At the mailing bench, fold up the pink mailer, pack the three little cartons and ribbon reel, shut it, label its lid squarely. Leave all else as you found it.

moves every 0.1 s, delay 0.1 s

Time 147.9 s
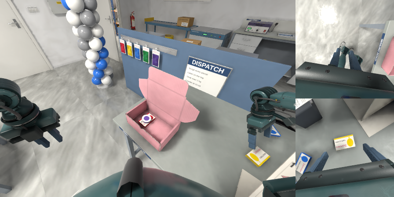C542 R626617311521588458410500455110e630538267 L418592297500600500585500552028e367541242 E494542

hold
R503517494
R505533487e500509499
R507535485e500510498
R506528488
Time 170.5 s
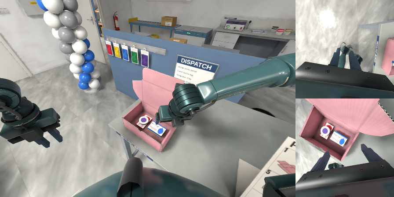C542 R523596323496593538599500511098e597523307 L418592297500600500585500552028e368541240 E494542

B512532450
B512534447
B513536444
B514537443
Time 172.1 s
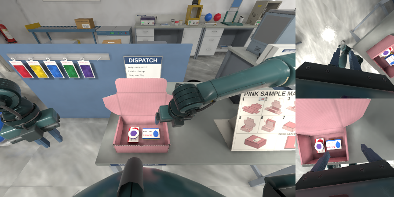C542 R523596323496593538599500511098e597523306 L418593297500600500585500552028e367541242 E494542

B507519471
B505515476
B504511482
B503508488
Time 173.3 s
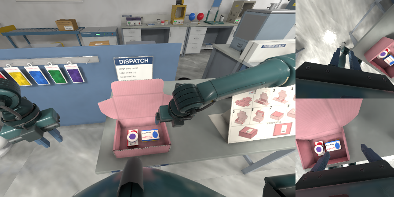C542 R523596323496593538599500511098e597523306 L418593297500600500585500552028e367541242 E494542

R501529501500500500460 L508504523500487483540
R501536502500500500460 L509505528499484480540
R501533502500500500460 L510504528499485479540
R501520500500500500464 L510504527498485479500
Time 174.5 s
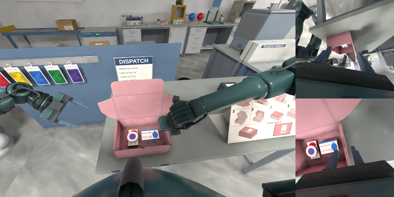C542 R523611324496593537599500511040e595532308 L429596330576564506522466591080e370550253 E494542

L508501527489491478500
L508501527489492478500e516518524
L508500527489493478500
L507500527489494478500
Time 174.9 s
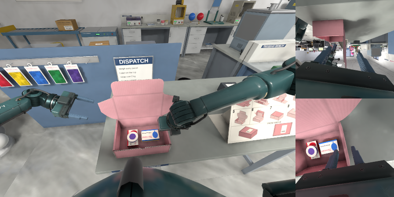C542 R523611324496593537599500511040e595532308 L432596340591541508502476597080e376558263 E494542

L507500527488495478500
L506500528487496478500
L505500526488497480500
L503500516492498488500
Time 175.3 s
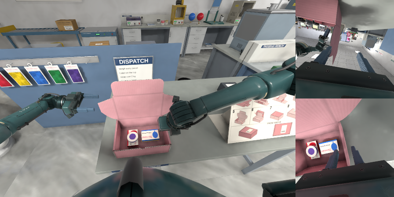C542 R523611324496593537599500511040e595532309 L435596354599507510490498599080e389568276 E494542

hold
hold
hold
R500513505500500500496 L511501501
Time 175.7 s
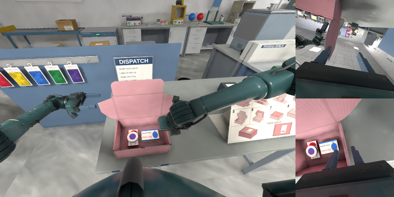C542 R523611324496593537599500511040e595532309 L435595356599500511489503599080e395570281 E494542

R499526510 L523501501
R499533512 L528500502
R499531512 L524500502
R499531512 L515500501
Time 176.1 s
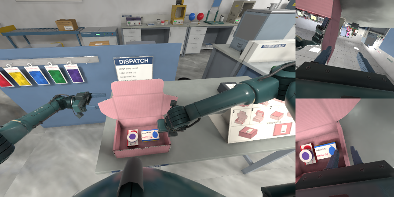C542 R523622328497593537599500510036e593537310 L444595357599500511489503599080e395571280 E494542

R499529511e494514503
R499518507e496508502
Re499501501
hold
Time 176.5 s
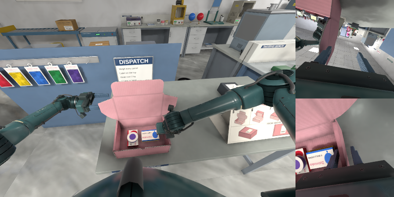C542 R522631332496593537599500511036e590544311 L447596357599500511489503599080e395572280 E494542

R500499499500500501464
L500500500
hold
hold
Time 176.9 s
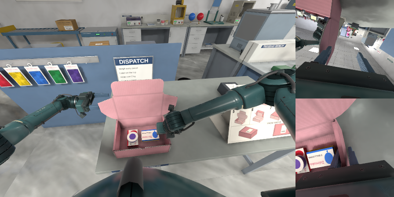C542 R522631332495593537599501511022e590543311 L447595357599500511489503599080e395572280 E494542

hold
hold
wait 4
L501500498
L504500486
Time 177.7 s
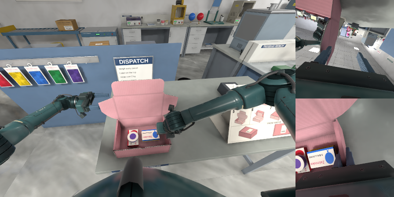C542 R522631332495593537599501511009e591543311 L447596357599500511489503599080e395572279 E494542

L507499473
L511497467501500499500e474498472
L515495469
L520491475
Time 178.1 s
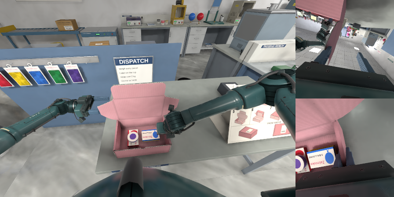C542 R522631332495593537599501511009e591543311 L449595350599501511489503599080e387572270 E494542

L524487480500500500489
L528486488
R501501501 L530488494499501499465
L530492499499501499500
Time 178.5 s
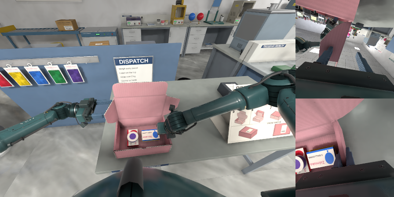C542 R522631332492592538599503512009e592543310 L459591339599501512488502599068e382570264 E494542

L528497502
R499500500500500497500 L523499504
L518499505500500499474
L514500506
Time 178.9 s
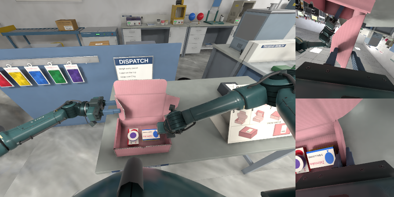C542 R523631332495593537599502510009e591543311 L470589340599500510490503599042e385572267 E494542

L513501506
L510501506
L507500506500499500484
L504500506
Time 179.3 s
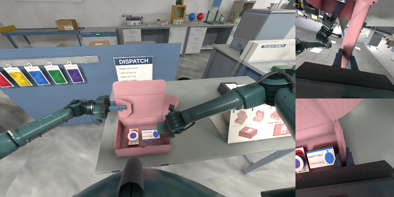C542 R523631332496593538599500510009e590543311 L475589342599500510490503599016e388573270 E494542

L504501505
L504502503
hold
hold
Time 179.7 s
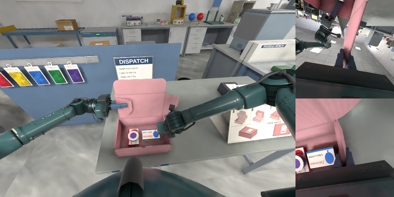C542 R523631332495593537599501510009e591543311 L476589344600499510490503599009e389574272 E494542

hold
L503502501
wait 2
R499500500500500499517
R500500499
R501500499500501499500
R502497498 L500501501500499501500
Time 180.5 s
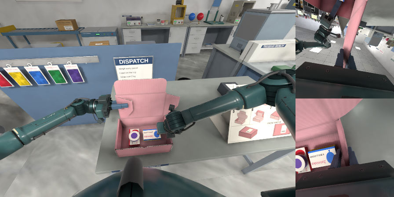C542 R523631332495593538599501510022e591543311 L477589343599499510490503599009e389574272 E494542

R502481493
R502463486500501500500
R501454482
R503456484499500500474
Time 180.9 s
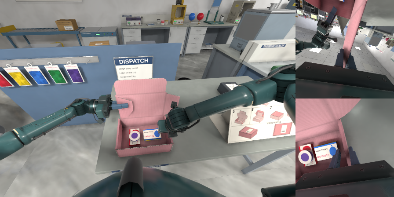C542 R524620328496593538600501509026e593539310 L477589344599499511489503599009e389574272 E494542

R511468496494499505500
R520481508488498510500
R525487515486498513500
R524487516486497513500
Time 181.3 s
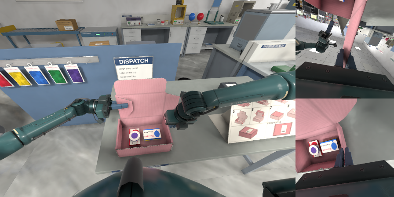C542 R528609326489595529599508510005e605531302 L477589344599499511489503599009e389574272 E494542

R524486516487497513500
R524486515487497513500
R524486517487498513500
R522486521488498512500
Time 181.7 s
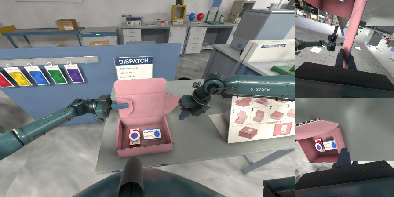C542 R539603333470595510595529510000e617532289 L477589344599499511489503599009e389574272 E494542

R517485530492498508500e496499505
R512485540496499504500e487496516
R503488547e478495525
R495492547499500500500 Le499495502
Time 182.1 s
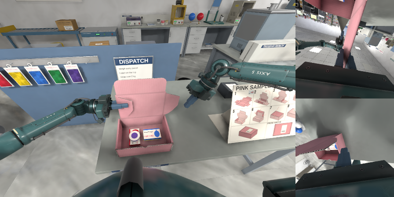C542 R547596346458591497590542508000e617532290 L477589344599499511489503599009e389574272 E494542

R485495529
R476499508
R473500497501500500500
R474500496
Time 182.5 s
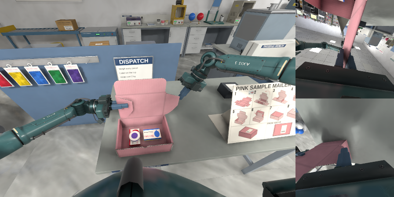C542 R539594358458591496590542508000e607531300 L477589344599499511489503599009e389573272 E494542

R484500498
hold
hold
hold
R500500488500499500500
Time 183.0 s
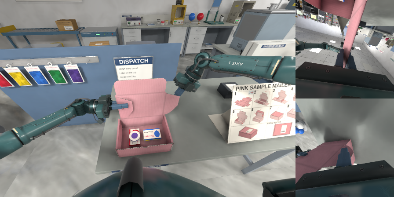C542 R534594357458591496590542508000e604531302 L477589344599499511489503599009e389573272 E494542

R500500477500498500500
R499499473
R496499474501500501500
R492498476504501503500
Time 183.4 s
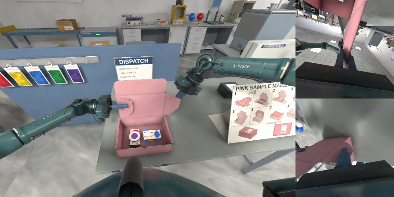C542 R534594350458591496590542509000e608531299 L477589343600499509491503600009e389573272 E494542

R489497478507503505500
R485496481509505507500
R482495484511506509500
R479494489511507511500
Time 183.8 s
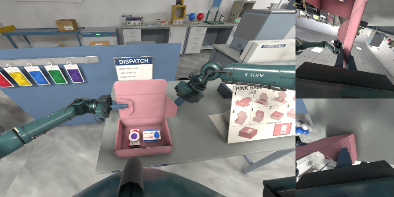C542 R530593341452588507588547509000e615531292 L477589343600499508492503600009e389573273 E494542

R478495491509506511500 L500501502501497502500
R485499490504503509500e504502495 L501502495507497502500
R494504487500501507500 L502503489514498502500
R499507486499500506500 L502503486517498503500
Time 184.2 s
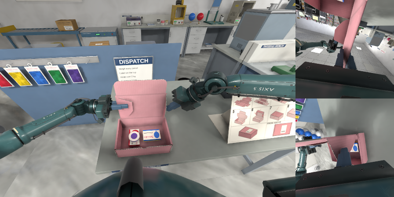C542 R522591336442578522581558509000e618532288 L477589342600499509491499600009e389574272 E494542

R501508487499499505500 L503504485517499503500
R501510488498499505500 L503505484518499503500
R501510489498499505500 L503506484518499503500
R501511489498499505500 L503507484518500503500
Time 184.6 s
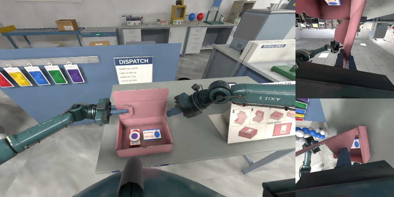C542 R522594331436574521577563509000e621535284 L478591337599499510490478597009e386576266 E494542

R501511489499499505500 L503508485518500503500
R501511490499499505500 L503509485517501503500
R500511491498499505500 L503510485517501503500
R500512492498499505500 L503512486518501502500
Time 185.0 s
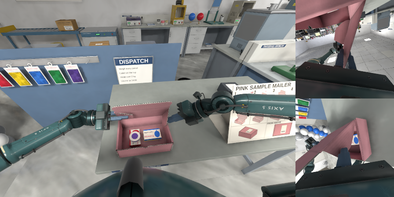C542 R523599326430569518571570508000e624539281 L478594330599500512490451586009e385579261 E494542

R501512493499499505500 L503513486518501502500
R501513493499499505500 L502514486517501502500
R500512494499499504500 L502513487515501502500e500506492
R500507496499500503500 L502509491510501501500e499503496
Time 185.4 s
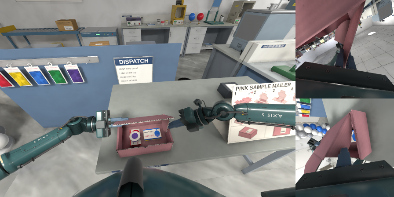C542 R523605322425564515566575507000e625542279 L479598325599500512492430571009e385582256 E494542

Le500501500
hold
hold
R511494501501499493500
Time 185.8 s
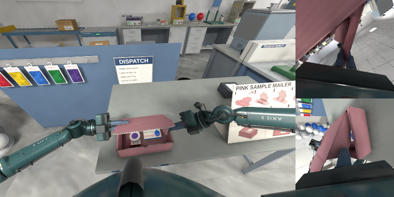C542 R523607321423563514564577507000e625543278 L479600323599500512492423564009e385583254 E494542

R524488503502498486500
R530485503501498482500
R528483503500498482500e503486492
R515472503500498482500e496482505
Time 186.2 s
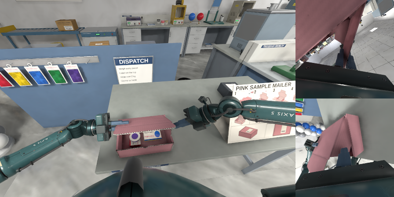C542 R531602322434574514575565510000e627539274 L479600322599500511493423564009e385583255 E494542

R501460503500498482500e491477517
R494454502499498481500e484472526
R490454501499498482500
R478470496500499486500
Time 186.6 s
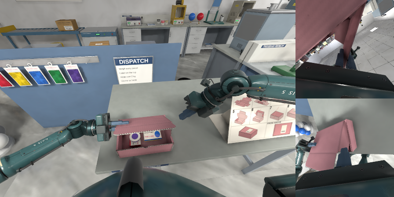C542 R534589323452587513588546512000e624530280 L480600322599500511493423564009e385583255 E494542

R464488490501500489500
R457496487501500491500e456473539
R455496486501500492500e451473536
R456496486501500493500e447475531
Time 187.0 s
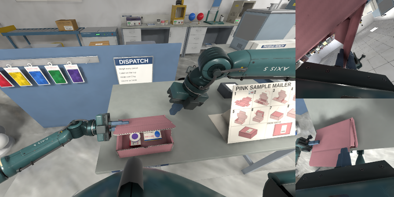C542 R523579320471595513595528513000e609518295 L480600322599500511493423564009e385583255 E494542

R457496486501499493500
R456496486502500492500
R459498486502500493500
R476509482501500496500
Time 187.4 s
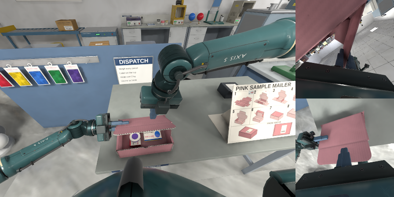C542 R502577313484597515598514513000e584508307 L480600322599500511493423564009e385583255 E494542

R494521478e483499504
R503529479 L500502500500500500500
R503531483 L500502499501500500500
R501533490 L500502499502500500500
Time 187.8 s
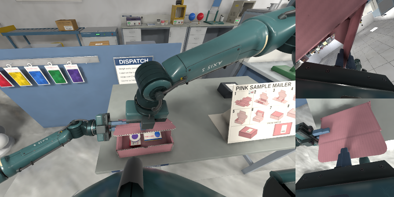C542 R496584305487598516599511513000e573507310 L480600322599500511493423563009e385583255 E494542

R501535497 L500502499502500500500
R500534505 L501502498503500500500
R499531511 L501503497504500500500
R499527516 L501503495504501500500
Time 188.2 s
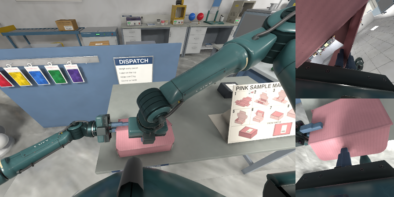C542 R496597303487598516599511513000e569514314 L479602322599501512494419558009e385584254 E494542

R498522517 L502505494505502500500e504507495
R499519513 L502508493508502500500e507512492
R499517508 L502511491512502501500e509515490
R500516501 L502514490514502502500e509515489
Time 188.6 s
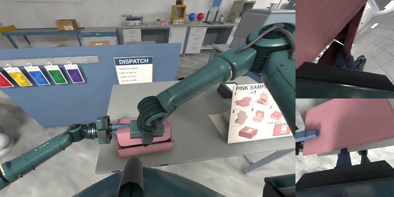C542 R495606307487598515599511513000e568520316 L480603321599501513494415552009e386587251 E494542

R501515498501500500500 L502515491515502502500e511517488
R501509498 L502511493510502501500e509513492
Le504505497
hold
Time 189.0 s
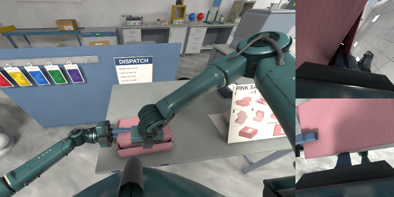C542 R496613306487598515599511513000e566524317 L480608319599501513497405532009e390592247 E494542

hold
R500480505501499500500
R500462508
R498466520501499500500e510478493
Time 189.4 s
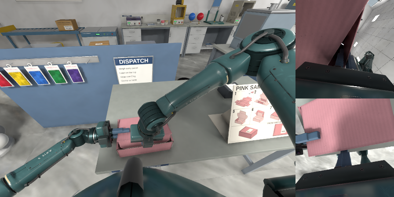C542 R496610306487598515598511514000e567522316 L480609319599501513496405532009e390593246 E494542

R496482531
R497502525 L500502499
R498513513 L500502499500501501513
R499512505 L500501499
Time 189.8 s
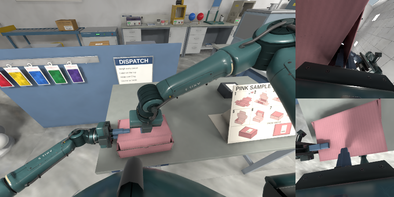C542 R494603315487598515598511515000e570518315 L480609318599501512497405532009e390593246 E494542

R500504502 L499498499e502503498
L499495500e503504497
L497496500e502503496
L484497498e499502490
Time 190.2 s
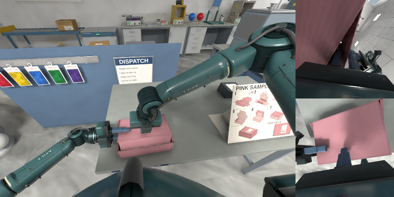C542 R494605316487598515598511515000e569520315 L480608318599502511498405532022e391594246 E494542

L470499496e498503483
L463499495e498503481
L463499495499500499512e498502482
L465497495496500499500e494496486
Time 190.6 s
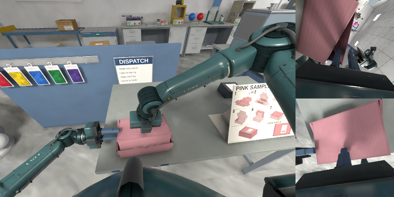C542 R494604316487598516598511515000e569520315 L467607316599502512498405532023e390594239 E494542

L465493495494499499500
L467487495490499498500
L469483496487498497500
L469481497485498497500
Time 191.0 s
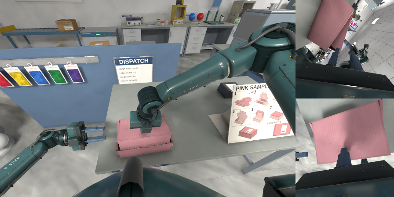C542 R494605316487598516598511515000e569520315 L453603314599501513495410543034e386591234 E494542

L471482497486498498500
L482489498491499498500
L494497499497500499500
L500500500
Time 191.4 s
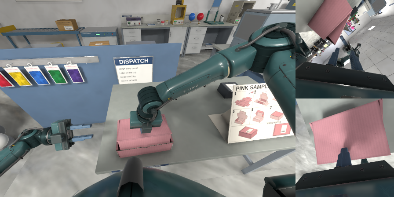C542 R494605316487598516598511515000e569520315 L443597313599500515491418557034e380583231 E494542

hold
R500502500
R501510497
R501518494
R501521494
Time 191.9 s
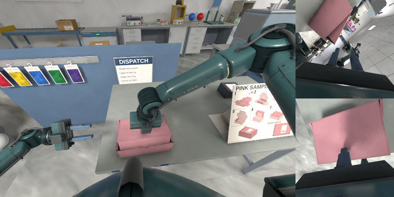C542 R494605316487598516598511515000e569521316 L443597313599500515492418557034e380583231 E494542

R501520495
R501517496
R501514497
R500511499
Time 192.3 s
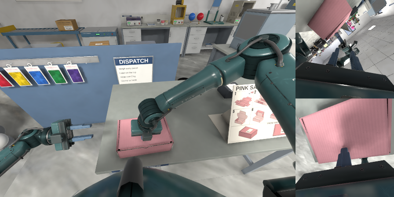C542 R495614314487598515598511515000e567526317 L443597312599500515492418557034e380583231 E494542

R500507500
R500493500e501492499
R500479500
R499471501
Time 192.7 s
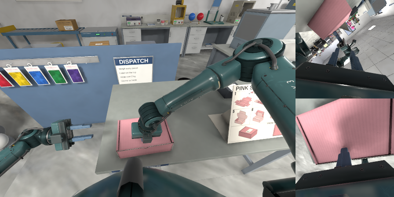C542 R495617313487598515598511515000e567526317 L443597312599500515492418557034e380583231 E494542

R500472501
R500482500
hold
hold
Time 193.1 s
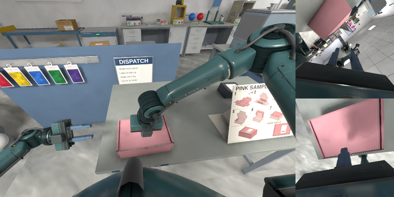C542 R495606313487598516598511515000e569520315 L443597313599500515492418557034e380583231 E494542

R500500501
R503499500500501500500 L501500501498499500500
R521498498498505499500 L504500508489497499500
R540497496495510498500 L507500516479494498500
R550496495494512498500e546494485 L509499520474492497500
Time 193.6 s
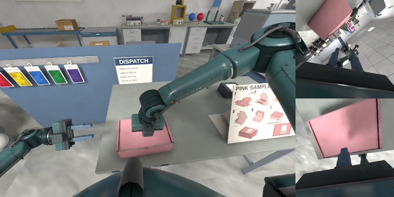C542 R499605313488598515599510512000e573519315 L444598314599500517490422562034e380583231 E494542

R552495495495513498500e547493480 L509499520473492497500
R551495495495513498500 L508499520474492496500
R550495495495512497500 L508499520474492495500
R550495495495512497500 L509499520474491494500e498494510
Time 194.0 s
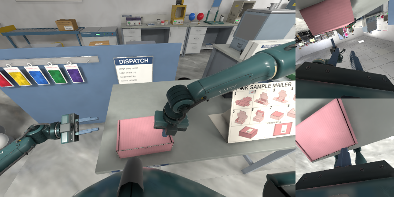C542 R517603311492599510600508495000e593517307 L447597321597503525480448583034e379582235 E494542

R551495494495512497500 L509499519475491494500
R551495494495512497500e543514463 L508499519475491493500
R547496495495512496500e537518465 L508500520475491493500
R529498497 L508500520475490493500
